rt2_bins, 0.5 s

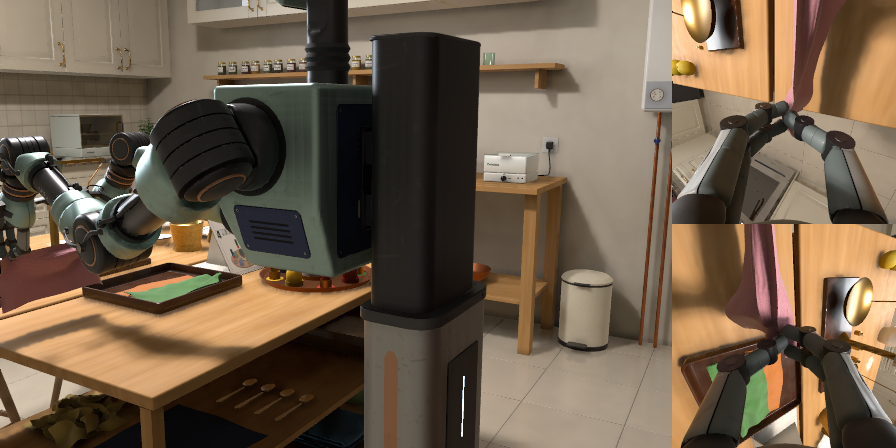R 762 -98 941, 52 10 -85, 86 0 52, 0, tips 0 -4 145, 12 6 147, -12 7 143. L 763 96 942, 52 -10 -85, -86 0 -52, 0, tips 0 8 145, 12 -3 146, -12 -3 146. Base. Camera -483 798 1226, 54 -82 -18, -84 -55 0

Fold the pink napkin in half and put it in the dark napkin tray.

0 128 128 128 128 128 128 255 128 128 128 128 128 128 128 128 128 128 128 128 128 128 128 255 128 128 128 128 128 128 128 128 128 130 68 129
